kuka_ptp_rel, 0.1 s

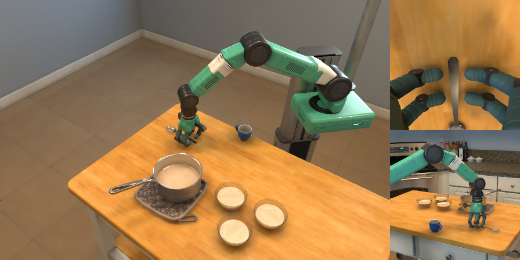R joints 90 57 76 -8 49 -36, 34 -585 -1, -11 3 -99, 66 -75 -9, 25, tips 18 -22 131, 18 20 129, -18 20 130, -18 -21 130. Torso joints 870. Camera 1124 -741 985, -75 13 -64, 16 99 0

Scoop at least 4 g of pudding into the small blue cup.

GRIP(30.2)
SET_index({index_x 0.0, index_y 0.9, index_z 0.5})
SET_middle({middle_x 0.0, middle_y 0.0, middle_z 1.1})
